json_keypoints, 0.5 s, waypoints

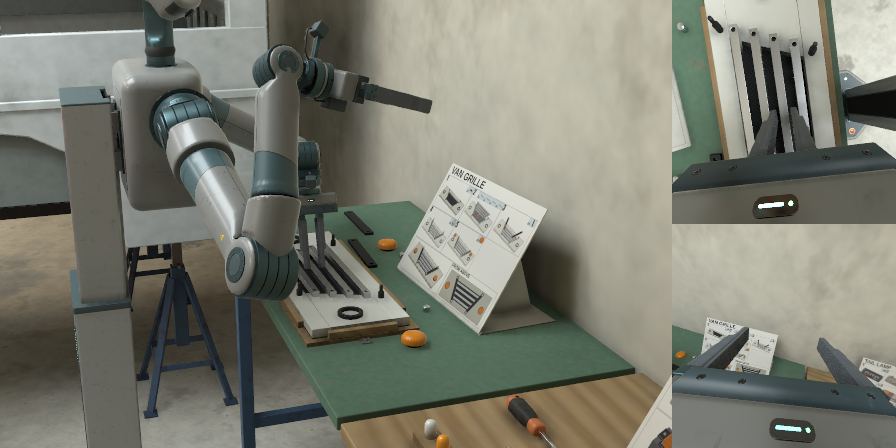R 435 -464 514, 95 15 -29, 17 -98 5, 128. L 384 -36 48, 0 -31 -95, -100 0 0, 25. Base. Camera -173 -1973 816, 29 90 -32, 95 -30 -1
{"right": {"points": [322.0, -481.7, 548.6, 423.0, -391.3, 509.8, 447.9, -537.0, 517.3]}, "left": {"points": [384.8, 0.4, 162.0, 361.8, -36.3, 47.9, 406.7, -36.4, 47.7]}, "base": [0.0, 0.0, 0.000]}

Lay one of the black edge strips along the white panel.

{"right": {"points": [322.1, -481.7, 548.6, 423.0, -391.3, 509.8, 447.9, -537.0, 517.2]}, "left": {"points": [442.9, 56.9, 208.4, 417.4, 20.5, 94.4, 465.3, 19.2, 94.2]}, "base": [0.0, -0.1, 0.000]}
